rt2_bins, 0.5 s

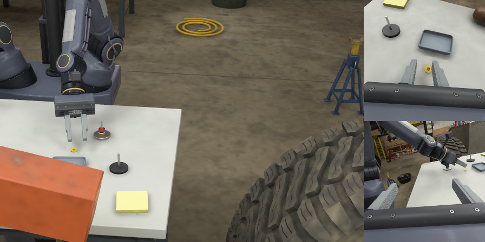R 460 -98 132, -11 99 -7, 99 10 -13, 110. L 624 225 39, 77 21 -61, 26 -96 0, 30. Camera 1996 572 866, -87 -4 -48, -6 100 3

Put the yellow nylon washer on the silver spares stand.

0 128 128 128 128 128 128 0 137 122 110 128 127 138 186
